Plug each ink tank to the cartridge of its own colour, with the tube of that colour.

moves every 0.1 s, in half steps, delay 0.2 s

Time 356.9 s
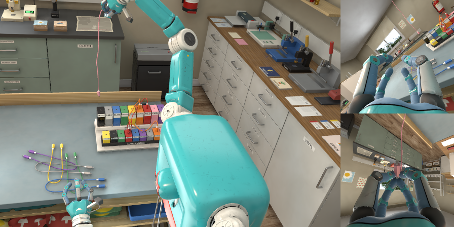C534 R445627606443565550418448475006t500486623i514500622m500505619r493500619e531638580 L444736465469474592595500532031t500522623i522500623m500478623r478500623e499728360

R480512392467504523500
R481512394467504523500e500500500
R481512394469504522500e498498497
R481510394469502522500e495496496
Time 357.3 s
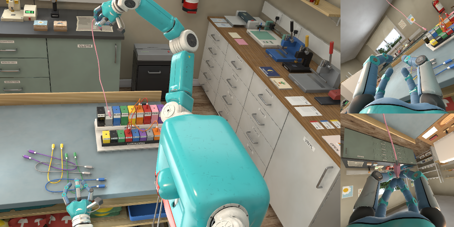C534 R440630581433564537429430492006t500486623i514500622m500505619r493500619e532639581 L444736465469474592595500532031t500522623i522500623m500478623r478500623e499728360

R479512395466502521500
R481512394466504521500
R480512392468502521500e480492493
R481510389467502519500e476492491
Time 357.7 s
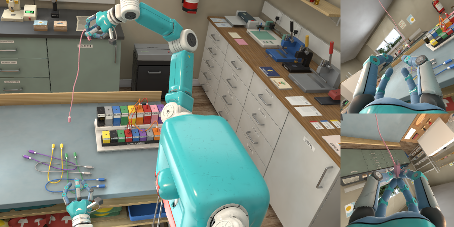C534 R435633558424560524441420512006t500486623i514500622m500505619r493500619e530637579 L444736465469474592595500532031t500522623i522500623m500478623r478500623e499728360

R481512394465502520500
R480510401467502519500e482482480
R485508412472500516500e480482481
R490506434478500510500e484486484
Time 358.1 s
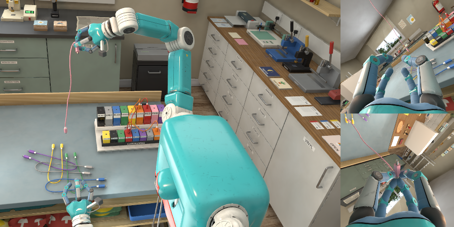C534 R431636537417554513452418530006t500486623i514500622m500505619r493500619e526633575 L444736465469474592595500532031t500522623i522500623m500478623r478500623e499728360

R494502457485500506500e488494491
R497500479491500505500
hold
hold
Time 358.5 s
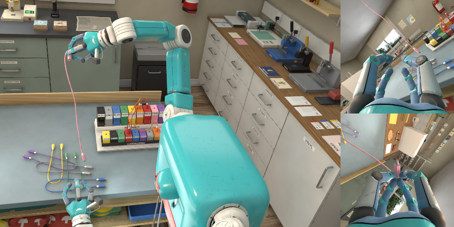C534 R429637526414550507457419540006t500486623i514500622m500505619r493500619e523631572 L444736465469474592595500532031t500522623i522500623m500478623r478500623e499728360

hold
hold
hold
hold
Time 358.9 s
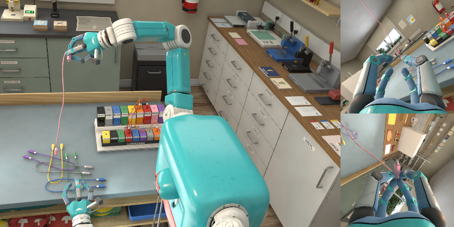C534 R429637526414550507457419540006t500486623i514500622m500505619r493500619e523631573 L444736465469474592595500532031t500522623i522500623m500478623r478500623e499728360

hold
B496500500
B486500500
B474500499
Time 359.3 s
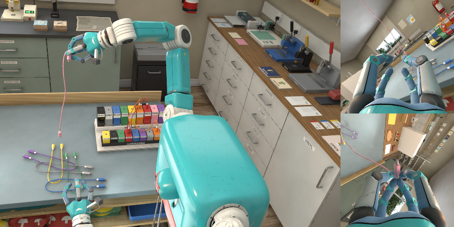C534 R429637527414550507456419540006t500486623i514500622m500505619r493500619e524631573 L444736465469474592595500532031t500522623i522500623m500478623r478500623e500728360

B463500499
B453500498
B445500497
B440500497
